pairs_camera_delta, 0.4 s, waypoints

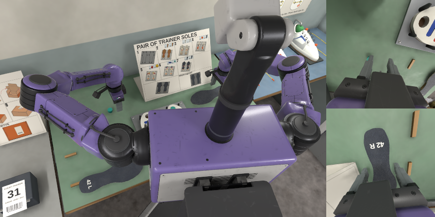R 299 -111 1284, -6 60 80, 45 73 -52, 76. L -220 -16 1123, -5 61 79, 44 72 -53, 42. Base. Camera 968, 5 -61 -79

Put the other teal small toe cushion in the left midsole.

R: position x=+0 y=+0 z=+0 | L: position x=-47 y=+1 z=+30 rotation rx=+0.1 ry=-0.5 rz=-0.2 | base forward=+0 left=+0 turn_left=+0.0
